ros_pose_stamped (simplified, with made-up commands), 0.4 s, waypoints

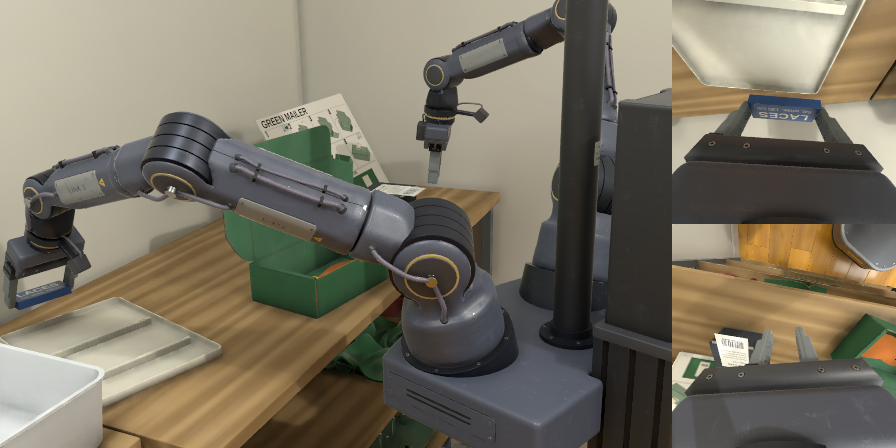R 518 -328 151, 13 0 -99, -57 82 -7, 33. L 677 495 91, 52 2 -86, -4 100 0, 92. Base. Camera -586 941 578, 71 -63 -30, -67 -74 -4
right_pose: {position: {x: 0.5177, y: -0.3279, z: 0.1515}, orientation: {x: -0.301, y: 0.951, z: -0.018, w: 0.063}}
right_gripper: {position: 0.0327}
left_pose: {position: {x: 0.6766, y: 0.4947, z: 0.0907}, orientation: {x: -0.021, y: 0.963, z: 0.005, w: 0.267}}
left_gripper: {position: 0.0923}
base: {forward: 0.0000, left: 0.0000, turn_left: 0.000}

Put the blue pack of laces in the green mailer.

right_pose: {position: {x: 0.5177, y: -0.3281, z: 0.1515}, orientation: {x: -0.301, y: 0.951, z: -0.018, w: 0.064}}
left_pose: {position: {x: 0.5602, y: 0.3900, z: 0.1051}, orientation: {x: -0.021, y: 0.963, z: 0.005, w: 0.268}}
left_gripper: {position: 0.0857}
base: {forward: 0.0000, left: 0.0001, turn_left: 0.000}
